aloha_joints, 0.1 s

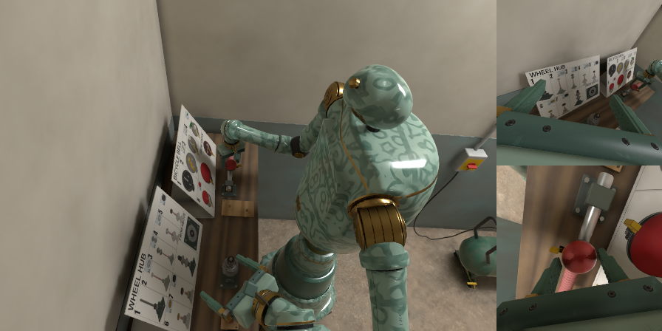R joints 11 10 5 96 60 -134 105, 391 -321 83, 0 1 -100, 85 52 0, 63. L joints -17 56 39 131 -105 73 -40, 385 333 433, 68 -58 -44, -65 -76 1, 110. Torso joints 508. Base. Camera 383 608 1177, -5 -64 -76, -100 -1 8
[-0.304, 0.974, 0.678, 2.291, -1.837, 1.269, -0.703, 1.00, 0.185, 0.173, 0.088, 1.675, 1.040, -2.343, 1.824, 0.57, 0.508, 0.000, 0.000, 0.000]

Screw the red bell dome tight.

[-0.304, 0.974, 0.678, 2.292, -1.838, 1.268, -0.701, 1.00, 0.178, 0.265, 0.000, 1.680, 1.120, -2.300, 1.494, 0.57, 0.508, 0.000, 0.000, 0.000]
